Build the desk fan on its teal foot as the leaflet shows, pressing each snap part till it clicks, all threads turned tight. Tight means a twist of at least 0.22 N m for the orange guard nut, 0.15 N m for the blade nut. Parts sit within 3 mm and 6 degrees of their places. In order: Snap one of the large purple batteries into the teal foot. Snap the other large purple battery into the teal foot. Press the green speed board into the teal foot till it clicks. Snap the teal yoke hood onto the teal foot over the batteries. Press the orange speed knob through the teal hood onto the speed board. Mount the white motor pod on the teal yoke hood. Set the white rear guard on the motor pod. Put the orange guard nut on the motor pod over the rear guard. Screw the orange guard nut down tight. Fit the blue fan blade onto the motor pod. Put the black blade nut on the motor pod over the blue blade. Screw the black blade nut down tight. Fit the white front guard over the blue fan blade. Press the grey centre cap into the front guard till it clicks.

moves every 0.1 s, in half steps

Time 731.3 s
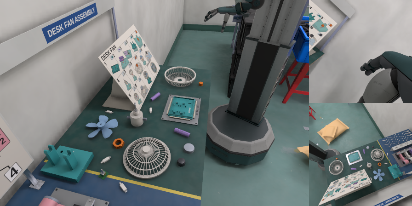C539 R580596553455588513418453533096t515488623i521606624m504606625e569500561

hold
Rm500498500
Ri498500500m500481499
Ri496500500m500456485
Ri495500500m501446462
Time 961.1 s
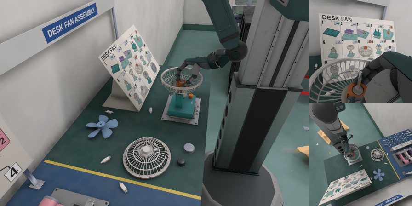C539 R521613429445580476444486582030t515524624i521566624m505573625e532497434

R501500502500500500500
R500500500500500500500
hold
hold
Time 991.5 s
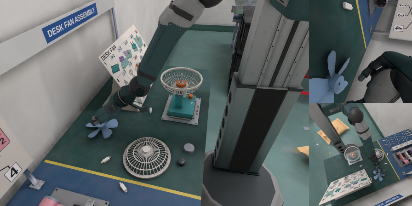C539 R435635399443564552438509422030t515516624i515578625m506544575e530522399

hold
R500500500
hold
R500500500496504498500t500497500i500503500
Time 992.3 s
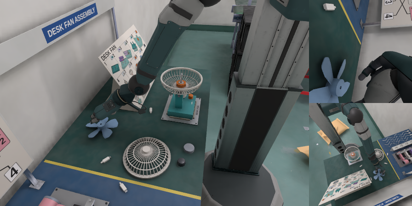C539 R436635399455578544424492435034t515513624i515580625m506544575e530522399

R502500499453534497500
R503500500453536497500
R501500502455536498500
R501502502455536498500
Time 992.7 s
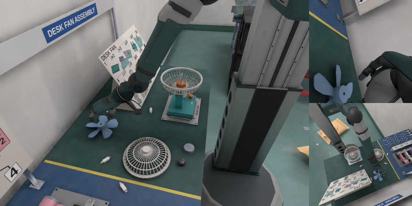C539 R437636398466591524410476463034t515513624i515580625m506544575e530521401

R503502503455536498500
R503502503455536498500
R504502502455536498500
R505504503455536498500
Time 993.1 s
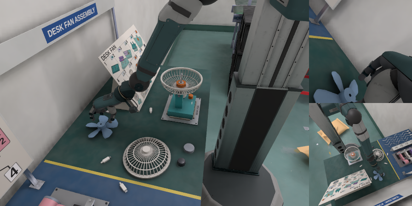C539 R438637398472596500404472498034t515513624i515580625m506544575e530521403

R504504505455536498500
R505504503456536500500
R505504503456536500500
R505504503453536499500
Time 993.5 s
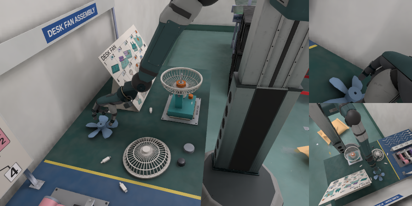C539 R438637397470592476408478532034t515513624i515580625m506544575e530522404

R505504503454536501500
R505506503456536500500
R507508502455536498500
R506506501459534500500
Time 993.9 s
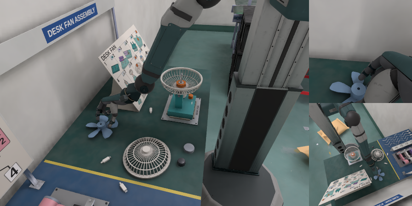C539 R440638397461581455421496561034t515513624i515580625m506544575e531524405

R504502502474520500500
R501500502490508500500
hold
hold
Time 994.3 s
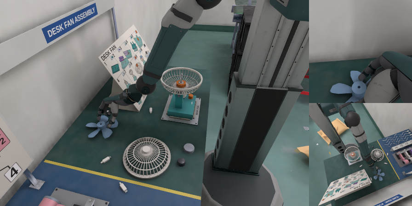C539 R440638397458577451425501566034t515513624i515580625m506544575e531525405

R497498500518486501500t500501500i500499500
R494494499536472499500t500507500i500493500m500500499
R493492498541466500500t500501500i500499500
R495494497542466502500t501510499i501492499m500500498
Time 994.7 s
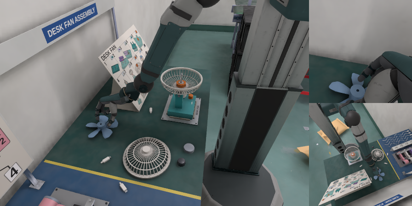C539 R439638397466587465414486548029t515517624i515577625m506544574e530524405

R495496497542466502500t500499500i500501500m500500501
R495494497541468500500m500500501
R496494498541468500500
R497496497541468500500
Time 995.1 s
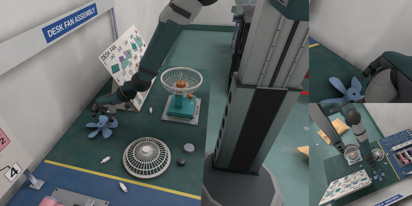C539 R438637398471595486405474519029t515517624i515577625m506544574e530522404

R496496495541468500500i500501500
R496496495541468500500
R496496495541468503500
R497498497541466503500
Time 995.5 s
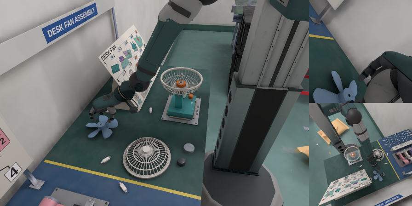C539 R437636398470595508405471486030t515516624i515578625m506544574e530521402

R499498496542468502500
R499498496542468502500
R497498497542468502500
R499498498541468503500
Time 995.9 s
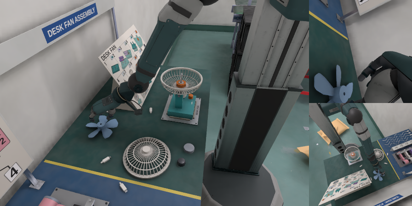C539 R436636398464588530413479455030t515516624i515578625m506544574e530521401

R499500498541468503500
R499500498541468503500
R499500498541468503500
R499500498542468502500
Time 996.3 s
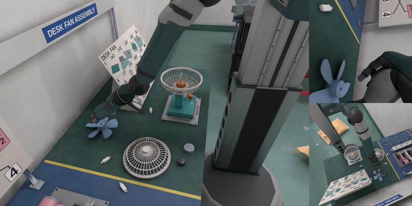C539 R436635398452575546427495432030t515516624i515578625m506544574e530522399

R499500498541468503500
R500500500539472504500
R501500502525482503500
hold
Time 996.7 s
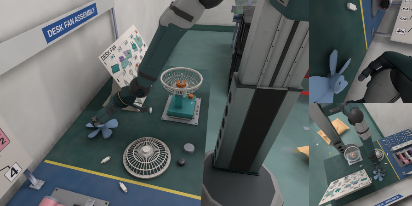C539 R435635399442562553440511421030t515516624i515578625m506544574e530523398

R500500500
hold
R500500500496502498500t500497500i500503500
R500498500480514498500
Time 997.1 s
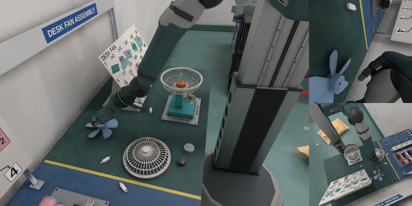C539 R435635398444565552438509422032t515515624i515579625m506544574e530523398

R500498500463528496500i500502500
R501500502455534495500
R501498502455534495500
R503498500456534497500
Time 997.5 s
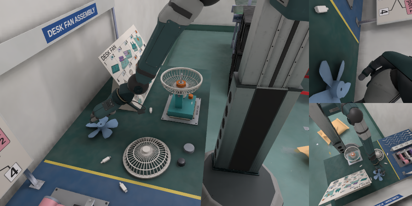C539 R436635398458581540421489440034t515513624i515580625m506544574e530521400

R503500500456534497500
R501502502455536495500
R501502502455536495500
R503502503456536497500
